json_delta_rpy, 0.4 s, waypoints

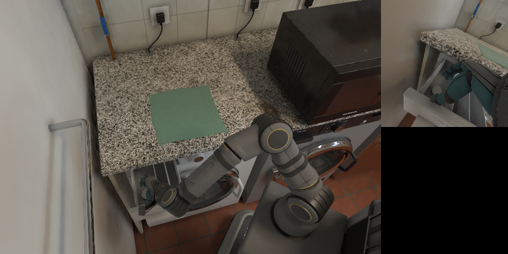R 532 195 849, 34 24 -91, 71 -70 8, 52, tips 13 7 105, 18 72 105, 4 72 105. Camera 227 422 1688, 29 -52 -80, -87 -49 0

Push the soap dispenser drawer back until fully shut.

{"arm": {"position": {"x": -95.3, "y": 62.4, "z": 4.2}, "rotation": {"roll": -16.2, "pitch": -9.8, "yaw": -0.2}, "thumb": {"thumb_x": 0.1, "thumb_y": -0.2, "thumb_z": 0.0}, "index": {"index_x": -0.1, "index_y": -0.2, "index_z": -0.1}, "middle": {"middle_x": 0.1, "middle_y": -0.2, "middle_z": 0.0}}}
